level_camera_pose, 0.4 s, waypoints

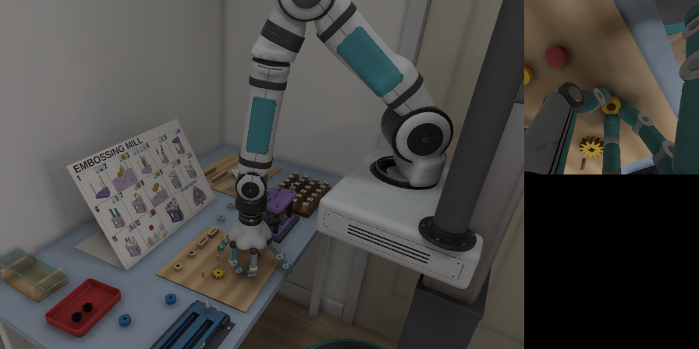R -1 660 740, 0 100 0, -39 0 -92, 16, tips 0 -16 147, 99 -33 140, 9 13 147, -9 13 147, -100 -33 139. Base. Camera 686, 2 46 89, 100 -5 0
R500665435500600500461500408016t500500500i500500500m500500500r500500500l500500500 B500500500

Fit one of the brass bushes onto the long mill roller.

R500665435500600500461500408020t500499500i503499498m501502500r498502500l497499498
